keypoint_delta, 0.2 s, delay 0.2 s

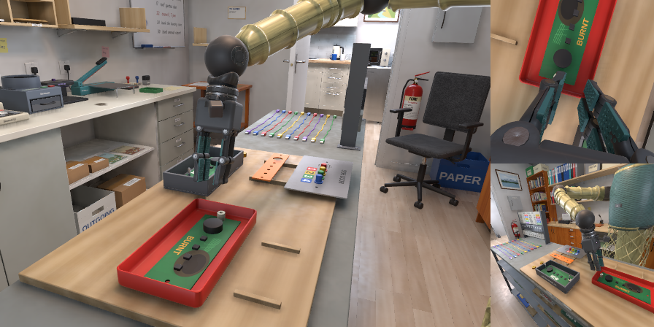R -60 256 634, -10 96 -28, -94 -1 33, 30. Camera 367, 1 34 94, 100 -3 0

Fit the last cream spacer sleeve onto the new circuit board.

R518520471496493481496494481
